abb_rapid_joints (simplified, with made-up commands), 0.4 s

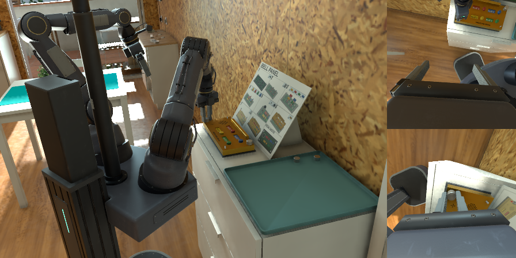R joints -34 64 -9 64 -11 63 -39, 539 66 863, -1 -1 -100, 96 -27 0, 22. L joints 1 -15 13 110 -11 72 -19, 336 212 1123, 27 -15 -95, -50 -86 0, 110. Torso joints 486. Base. Camera -556 -875 1493, 66 62 -43, 66 -75 -7
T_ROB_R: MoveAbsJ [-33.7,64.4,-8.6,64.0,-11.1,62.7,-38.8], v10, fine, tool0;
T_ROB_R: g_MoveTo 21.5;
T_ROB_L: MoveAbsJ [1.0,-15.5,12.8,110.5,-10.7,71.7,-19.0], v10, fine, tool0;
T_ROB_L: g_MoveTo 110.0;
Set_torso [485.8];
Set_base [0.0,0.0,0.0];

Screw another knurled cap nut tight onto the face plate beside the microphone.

T_ROB_R: MoveAbsJ [-39.8,65.8,-20.4,64.3,1.0,61.4,11.7], v150, fine, tool0;
T_ROB_R: g_MoveTo 0.0;
T_ROB_L: MoveAbsJ [1.1,-15.4,12.8,110.5,-10.7,71.6,-19.1], v10, fine, tool0;
Set_base [0.1,0.1,0.0];
